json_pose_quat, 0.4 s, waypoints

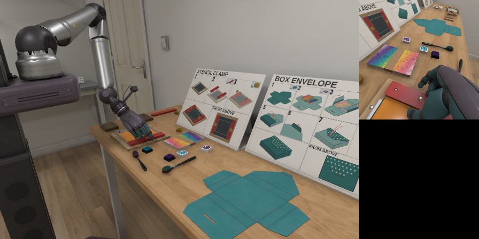R 389 -26 33, 45 4 -89, 1 -100 -4, 31, tips 15 15 124, 15 79 125, 7 43 74, -10 41 64, -22 40 58. Base. Camera -11 -924 419, 51 80 -32, 83 -55 -8
{"arm": {"position": [0.389, -0.026, 0.033], "rotation": [0.020, -0.972, -0.003, -0.234], "gripper": 0.031, "thumb": [0.015, 0.015, 0.124], "index": [0.015, 0.079, 0.125], "middle": [0.007, 0.043, 0.074], "ring": [-0.010, 0.041, 0.064], "little": [-0.022, 0.040, 0.058]}, "base": [0.000, 0.000, 0.000]}

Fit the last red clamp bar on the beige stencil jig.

{"arm": {"position": [0.399, -0.006, 0.084], "rotation": [0.019, -0.972, -0.003, -0.235], "gripper": 0.032, "thumb": [0.015, 0.014, 0.124], "ring": [-0.010, 0.041, 0.065], "little": [-0.021, 0.039, 0.060]}}
